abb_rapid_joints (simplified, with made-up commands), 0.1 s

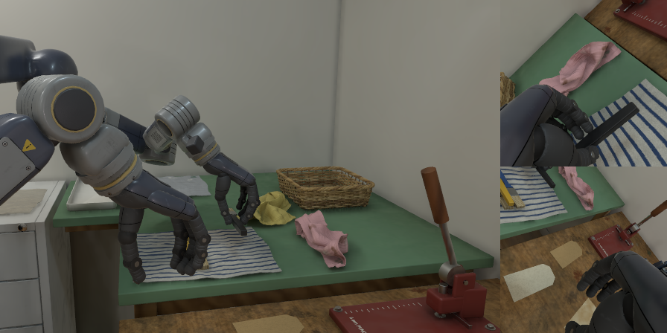R joints 63 67 -61 121 80 -89 4, 400 -174 132, 0 0 -100, 71 70 0, 40, tips 15 20 124, 21 75 126, 4 74 125, -13 75 122, -27 77 109. L joints 53 69 -79 121 39 -98 68, 460 200 74, 2 0 -100, -97 -24 -2, 15, tips 15 -31 125, 21 -61 125, 4 -61 126, -13 -61 122, -27 -58 109. Torso joints 465. Base. Camera 555 -720 385, -7 97 -21, 100 8 2
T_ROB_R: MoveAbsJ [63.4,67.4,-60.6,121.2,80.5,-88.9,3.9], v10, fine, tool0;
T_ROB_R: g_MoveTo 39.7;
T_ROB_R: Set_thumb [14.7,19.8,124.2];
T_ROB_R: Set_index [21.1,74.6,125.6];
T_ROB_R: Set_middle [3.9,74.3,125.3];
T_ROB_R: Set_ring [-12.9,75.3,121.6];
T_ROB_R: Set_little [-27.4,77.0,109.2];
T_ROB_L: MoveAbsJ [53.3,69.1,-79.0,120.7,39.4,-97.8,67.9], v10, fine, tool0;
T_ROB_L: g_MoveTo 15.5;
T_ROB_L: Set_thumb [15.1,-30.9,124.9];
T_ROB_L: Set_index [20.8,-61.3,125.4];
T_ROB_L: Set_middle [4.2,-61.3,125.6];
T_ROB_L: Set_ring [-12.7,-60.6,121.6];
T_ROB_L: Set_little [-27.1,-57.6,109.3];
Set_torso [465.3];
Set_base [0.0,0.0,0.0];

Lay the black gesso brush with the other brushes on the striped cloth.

T_ROB_R: MoveAbsJ [63.4,67.3,-60.6,121.2,80.4,-88.8,3.9], v10, fine, tool0;
T_ROB_R: g_MoveTo 39.9;
T_ROB_R: Set_thumb [14.8,19.6,124.2];
T_ROB_R: Set_index [21.1,74.7,125.6];
T_ROB_R: Set_middle [3.9,74.4,125.3];
T_ROB_R: Set_ring [-12.8,75.3,121.6];
T_ROB_R: Set_little [-27.3,77.4,109.2];
T_ROB_L: MoveAbsJ [53.2,67.5,-82.1,127.0,38.1,-101.6,72.7], v300, fine, tool0;
T_ROB_L: g_MoveTo 0.4;
T_ROB_L: Set_thumb [14.0,-46.2,120.6];
T_ROB_L: Set_index [20.4,-53.7,123.1];
T_ROB_L: Set_middle [4.5,-54.4,122.7];
T_ROB_L: Set_ring [-12.3,-59.1,121.0];
T_ROB_L: Set_little [-27.1,-57.6,109.4];
